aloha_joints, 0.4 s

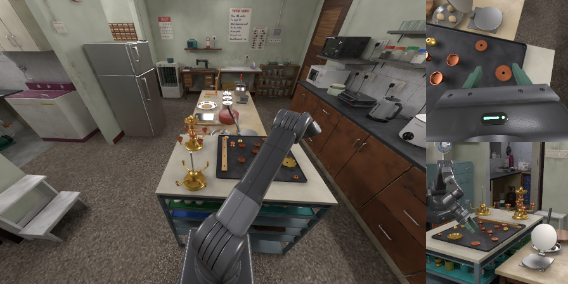R joints 37 67 34 41 61 108, 739 -422 95, 63 24 -74, 35 -94 0, 69. Torso joints 505. Base. Camera -82 2 679, 79 6 -61, 7 -100 0
[0.651, 1.167, 0.589, 0.708, 1.060, 1.882, 0.63, 0.505, 0.000, 0.000, 0.000]

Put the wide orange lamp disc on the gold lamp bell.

[0.647, 1.163, 0.596, 0.707, 1.056, 1.882, 0.63, 0.505, -0.001, -0.023, 0.000]
